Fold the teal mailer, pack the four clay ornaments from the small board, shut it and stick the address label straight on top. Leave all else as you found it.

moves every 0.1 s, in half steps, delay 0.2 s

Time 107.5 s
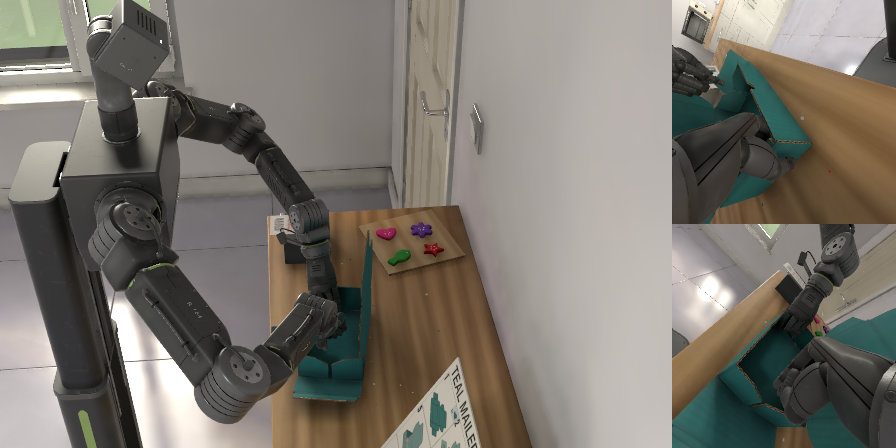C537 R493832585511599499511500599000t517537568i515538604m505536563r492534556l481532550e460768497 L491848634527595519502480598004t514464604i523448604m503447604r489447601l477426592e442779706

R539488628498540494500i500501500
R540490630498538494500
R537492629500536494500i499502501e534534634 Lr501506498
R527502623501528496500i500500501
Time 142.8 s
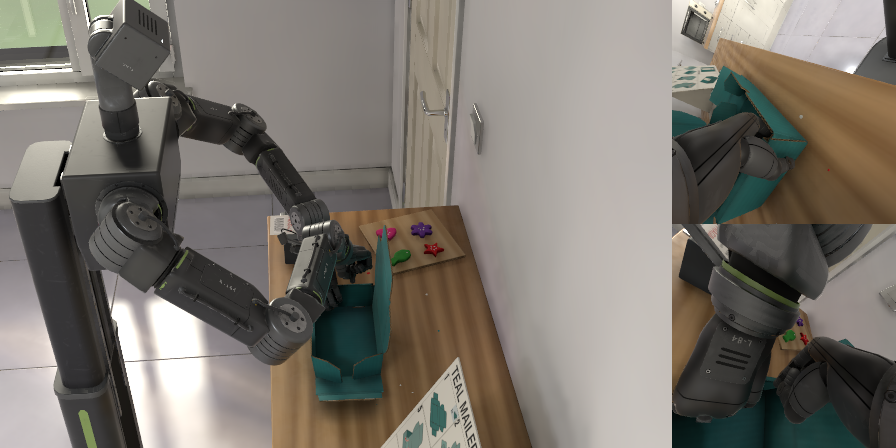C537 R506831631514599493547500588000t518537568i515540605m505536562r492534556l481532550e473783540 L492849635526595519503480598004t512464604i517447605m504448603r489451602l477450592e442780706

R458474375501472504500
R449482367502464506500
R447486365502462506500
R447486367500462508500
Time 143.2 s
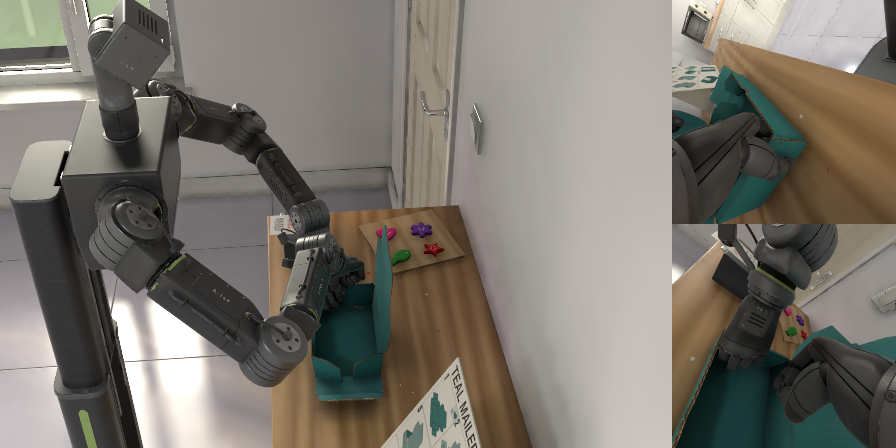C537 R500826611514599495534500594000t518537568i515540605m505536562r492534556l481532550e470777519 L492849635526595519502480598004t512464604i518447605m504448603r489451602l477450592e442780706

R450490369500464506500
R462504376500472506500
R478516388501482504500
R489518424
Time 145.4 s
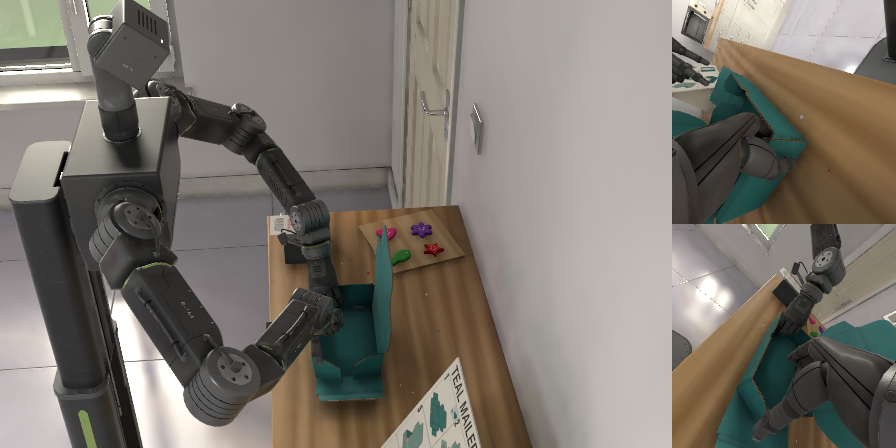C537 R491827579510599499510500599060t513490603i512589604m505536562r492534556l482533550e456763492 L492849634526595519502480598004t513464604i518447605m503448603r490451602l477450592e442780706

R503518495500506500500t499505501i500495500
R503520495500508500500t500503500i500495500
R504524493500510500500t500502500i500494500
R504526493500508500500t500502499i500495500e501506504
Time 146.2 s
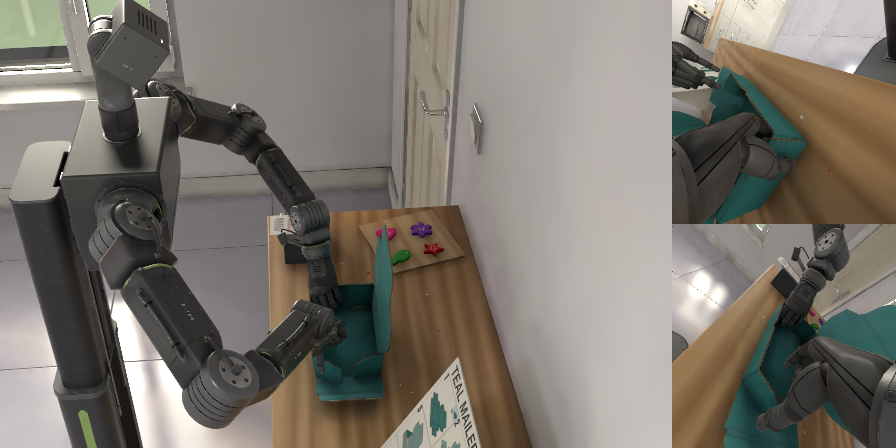C537 R493834577510599498517500599043t513499604i512572605m505536562r492534556l482533550e455766492 L492849634526595519503480598004t513464604i518447605m503448603r490451602l477450592e442780706

R500518500t500505500i500495500
R500516500t500505500i500495500
R500516500t500505500i500495500
R500514500t500505500i500495500
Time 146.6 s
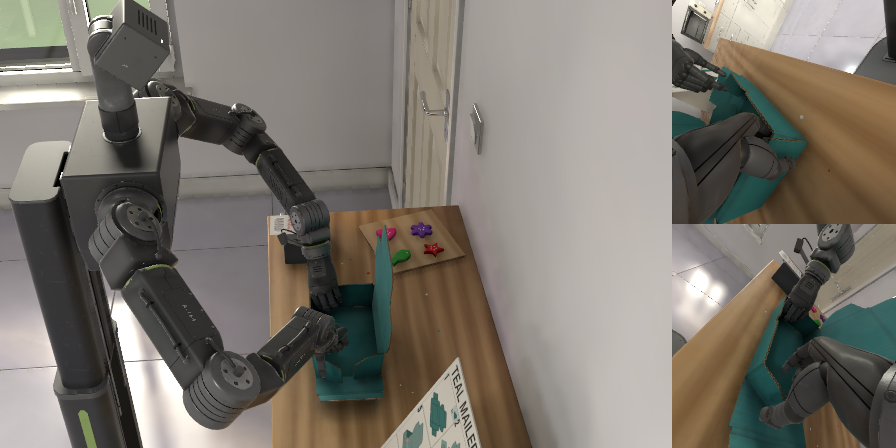C537 R493838577510600498518500598033t513505604i512566605m505536562r492534556l482533550e455767493 L492849634526595519503480598004t513464604i518447605m503448603r490451602l477450592e442780706

Rt500505500i500495500
R498504501t500505500i500495500
Rt500505500i500495500
Rt500505500i500495500
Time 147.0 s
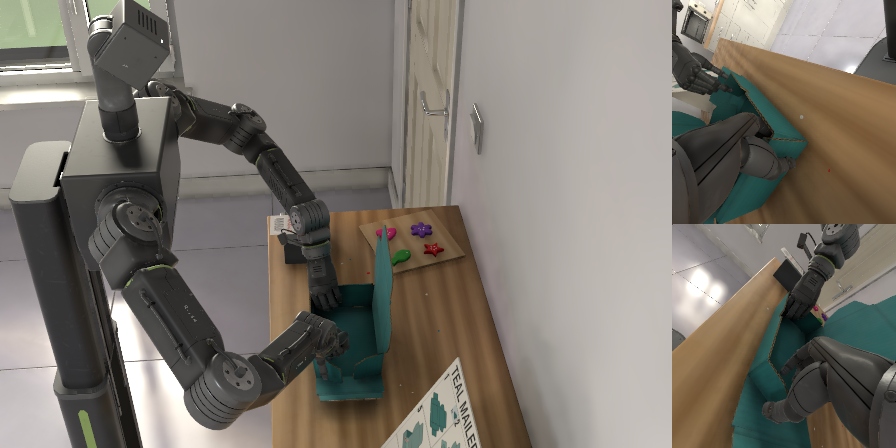C537 R494840577510599498518500598025t513511604i513560605m505536562r492534556l482533550e455768494 L492849634526595519503480598004t513464604i518447605m503448603r490451602l477450592e442780706

Rt500505500i500495500
Rt500504500i500495500
Rt500504500i501495500
Rt500504500i501495500
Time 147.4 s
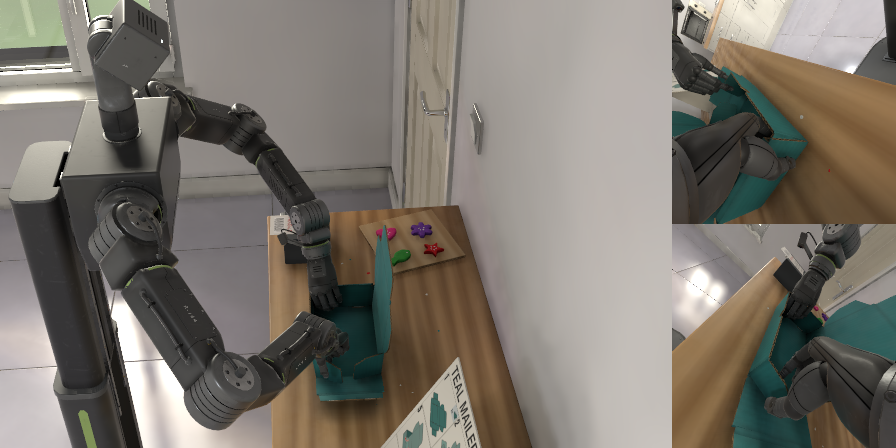C537 R493840577510599498518500598016t513517604i513555605m505536562r492534556l482533550e455768494 L492849634526595519503480598004t513464604i518447605m503448603r490451602l477450592e442780706

Rt500505500i501495500
Rt500505500i500495500
Rt500505500i500495500
Rt499505500i500495500
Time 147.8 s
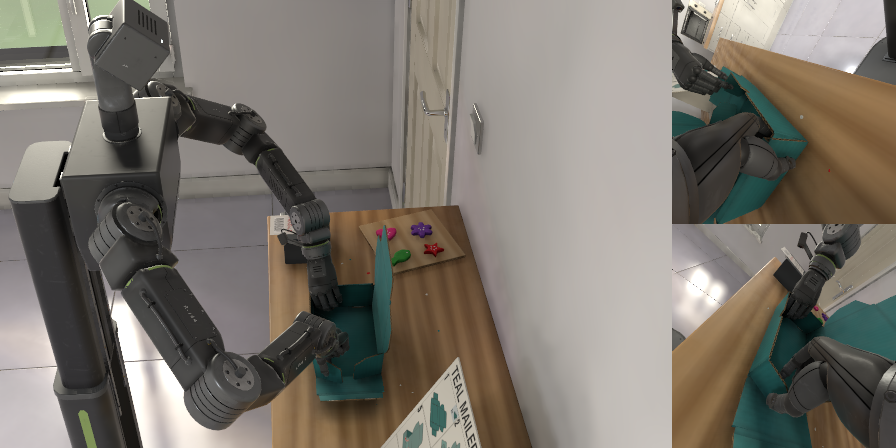C537 R493840577510599498518500598008t513521604i514549606m505536562r492534556l482533550e455768494 L492849634526595519503480598004t513464604i518447605m503448603r490451602l477450592e442780706

Rt500505500i501495499
Rt499505500i500499500
Rt500505500
Rt500505500
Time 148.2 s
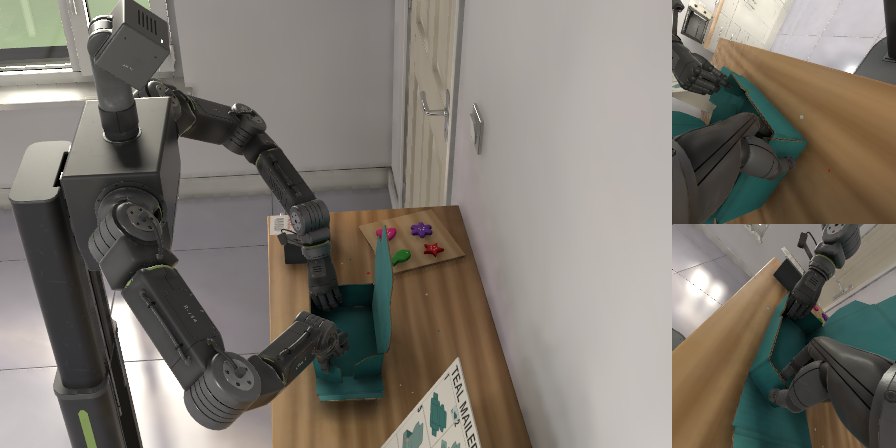C537 R493840577510599498518500598001t513527604i514545606m505536562r492534556l482533550e455768494 L492849634526595519503480598004t513464604i518447605m503448603r490451602l477450592e442780706

Rt500505500
hold
Rt501513495i503482493m500500499r500500499l500500499
Rt504526486i507468482m500500497r500500497l500500498 Lt503470483r501508496
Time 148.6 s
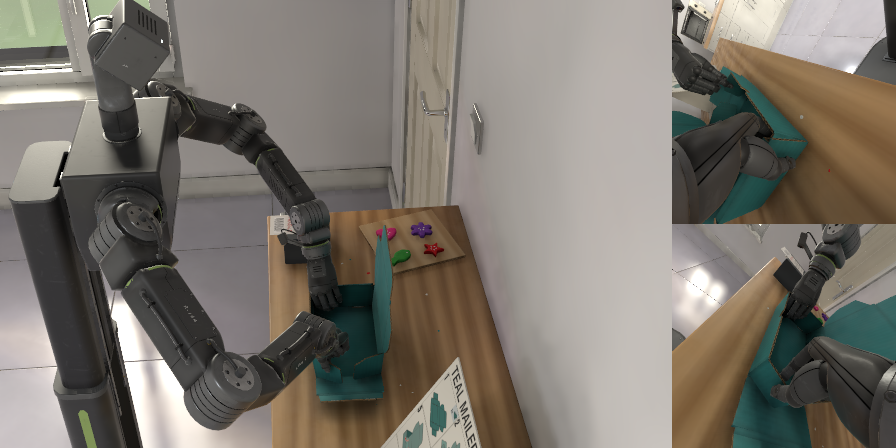C537 R493840577510599498518500598000t512532605i513546606m505536562r492534556l482533550e455768494 L492849634526595519503480598004t513464604i518447605m503448603r490451602l477450592e442780706

Rt506535478i509461472l501500498
Rm500500497l501501498
R498498499m500500497r500500498l501501498
Rt504534478r500500498 Lt502473485i499519493m500504499r501506497
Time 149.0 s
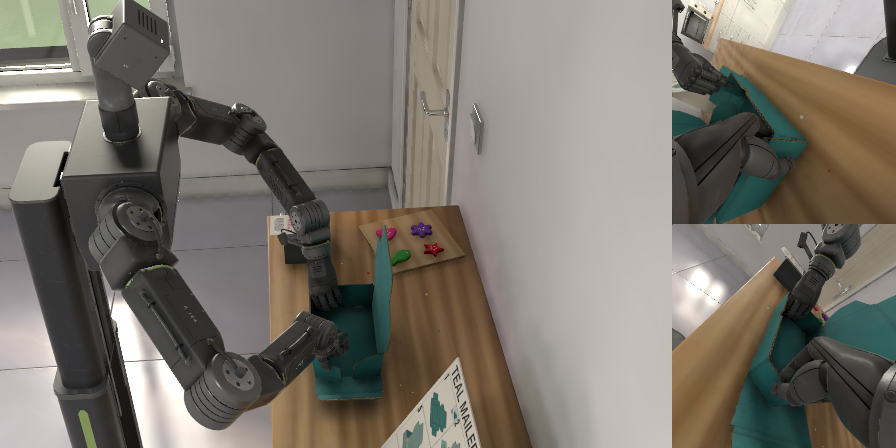C537 R494840577510599498518500598000t514534604i514543605m505536559r492534553l482533548e455768494 L492849634526595519503480598004t513464604i518447605m503449603r490451601l477450592e442780706

Rm500500497r500500498l500500498 Lt501480490i499515494m500502499
Lt500484493i500512496m500501500r500505498
Rt503533479m500500497r500500498l500500498 Lt500487494i500511496m501500500r500504498
Lt500488495i500509497l500499500
Lt500489496i499508498m500499501
Ri509462472m500501499r500501498l500501499 Lt500490496i499507498r501503499
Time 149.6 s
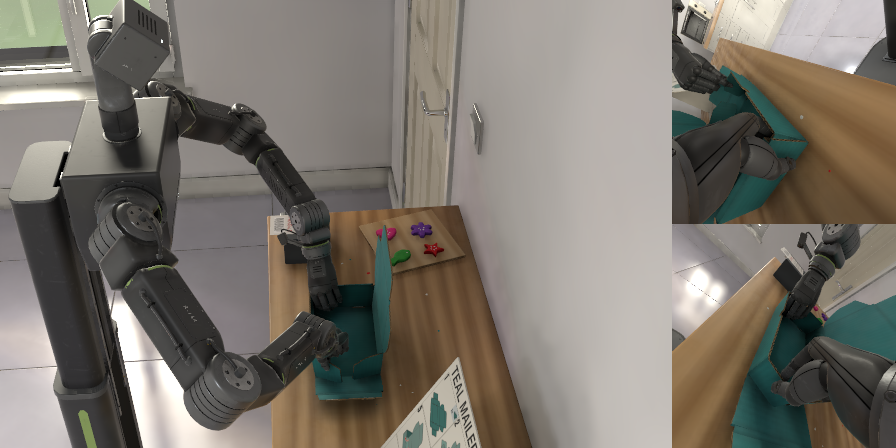C537 R493840577510599499518500598000t514534604i514543606m505536554r492534549l482534544e455768494 L492849634526595519502480598006t513465604i518447605m504448604r490451601l477449592e442780706

Lt500491497
Lt500492497i500507498r500502499
R500498506500488500500 Lt499492497m500499500
R502498514500476500500
R506500519500468500500m500501499r500501499l500500499 Li500506498
R506502519498468501500
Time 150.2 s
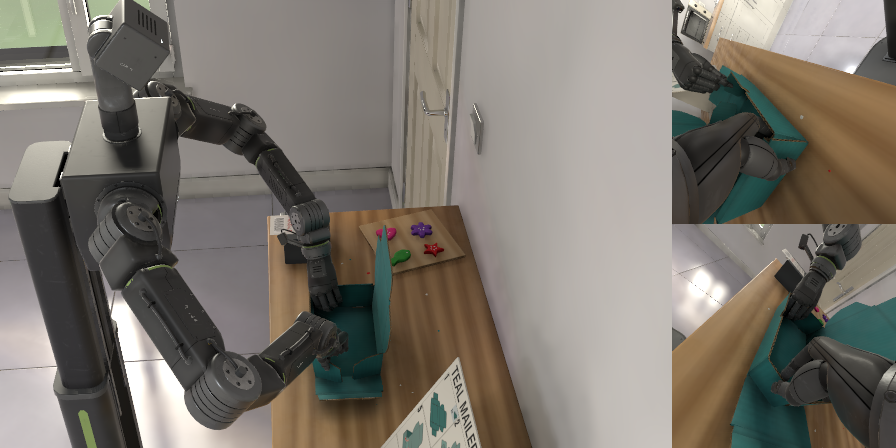C537 R494840578510599499512500599000t514534604i514543606m505537553r492535548l482535543e457768495 L492849634526595519502479598007t513466604i518447605m503446604r489451601l477449592e442780706

R508508514498478501500 Lt500492497r501501499
R513514509500488500500
R515520502
R515522500 Lr500501500
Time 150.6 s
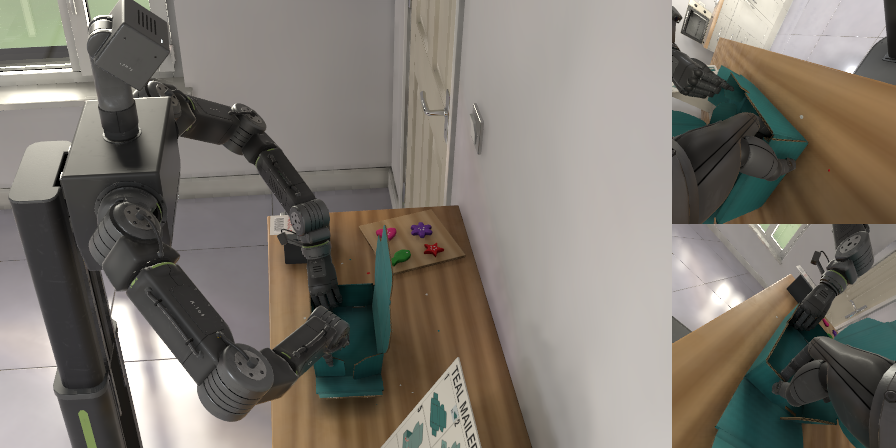C537 R495841581510600500497500600000t513534604i514543605m505538552r492536547l482535543e461768498 L492849635526595519502479598007t513465604i519447605m503446604r490450601l477449592e442780706

R512522497
R508520498
R507520496498500499500
hold
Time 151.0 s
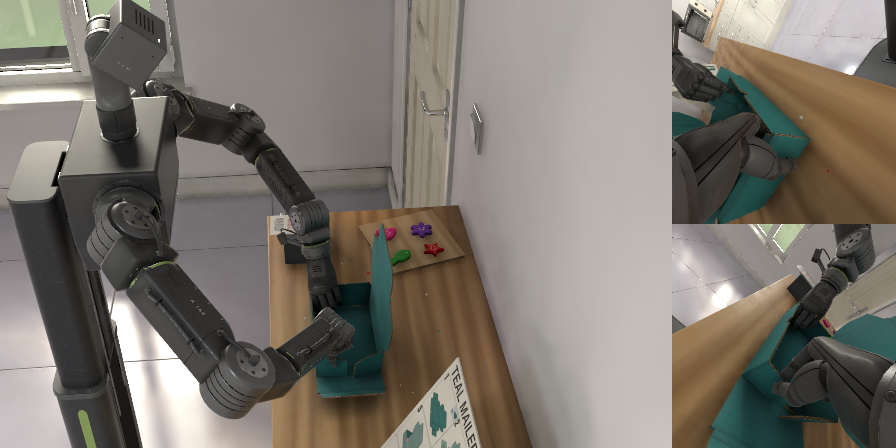C537 R496842581510600501496499600000t513534603i514543605m505538552r492536547l482535543e461769499 L491849635525595519502479598007t515465604i519447605m503446604r490451601l477449592e442780706

R505518496
hold
hold
Lt497490496i499508498m500501500r500501499l500501500
Lt499478490i499515495m500504499r500503499
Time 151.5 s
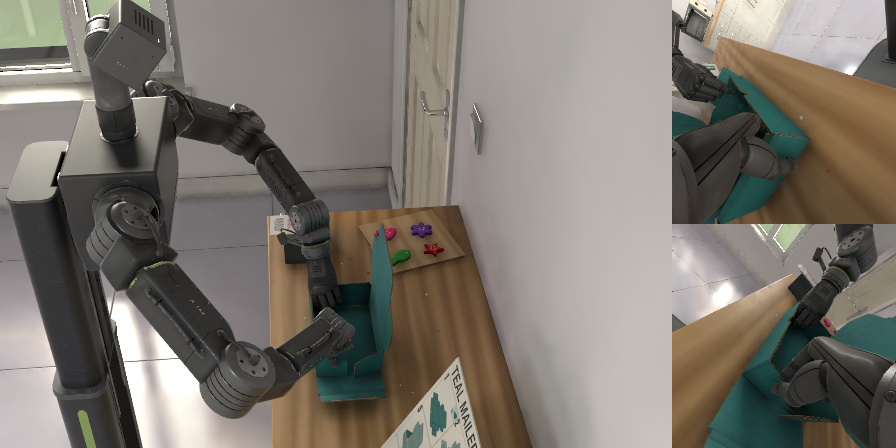C537 R497842581510599501496500600000t513534603i514543605m505538552r492536547l482535543e461769500 L491849635525595519502479598007t515465604i519447605m503446604r490451601l477449592e442780706

Lt502468480i498521491m500507497r500504498l500502500
Lt502468480l500501500
Lt501468480i499522490m501506497
hold
Lt500475487i502519493m501503499r501503499
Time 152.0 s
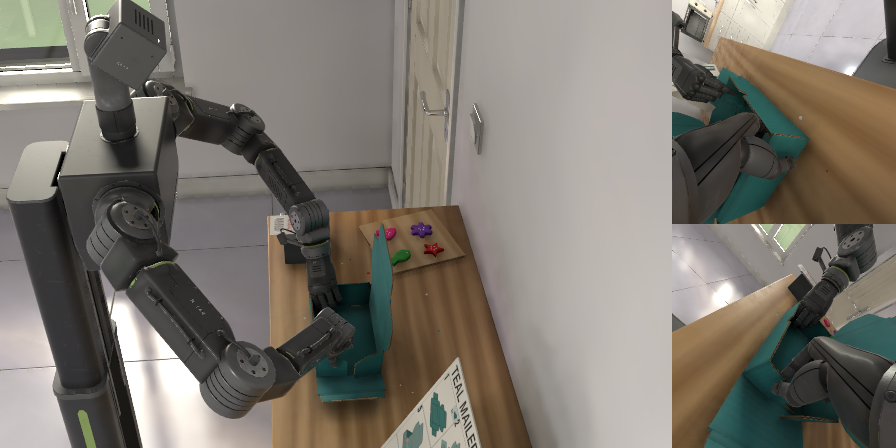C537 R497842581510599501496500600000t513534603i514543605m505538552r492536547l482535543e461769500 L491849635525595519502480598003t514464604i514447605m503448603r490451600l477451592e442780706

Rt503527486i506471482 Lt499478489i504517494m500502499
Rt501510497i502489496 Lr501502500
Rt500499500i500501500 Lt499476487m500503499
Rt500499500 Lt499472484i500518492m500504498r500503499
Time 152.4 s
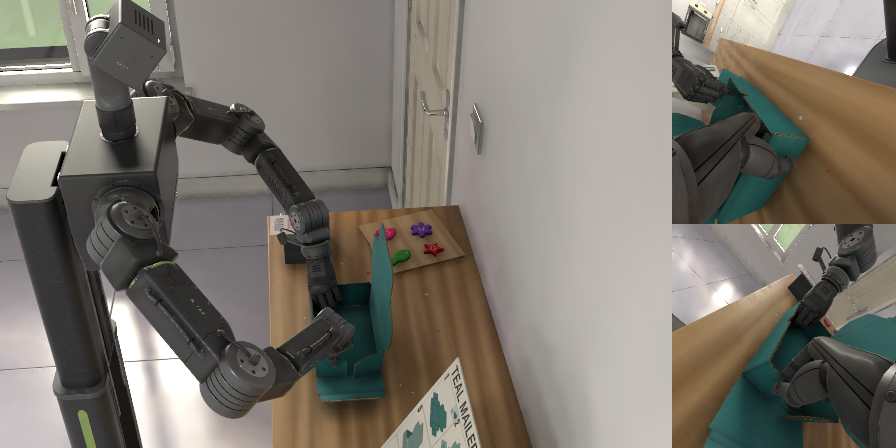C537 R497842581510599501496500600000t513534604i515543606m505538552r492536547l482535543e461769500 L491849635526595519502480598004t515464604i517448605m503448604r490451600l477451592e442780706

Rt499498500i499501500 Lt500469481i499520491m500505498
Rt500498500i500502500 Lt500468480i498521491r500504498
Rt500495500i499508500m500499502r500500501l500500501 Li497520491
Rt499491500i498513498m500499505r500498503 Li495519492r500503499
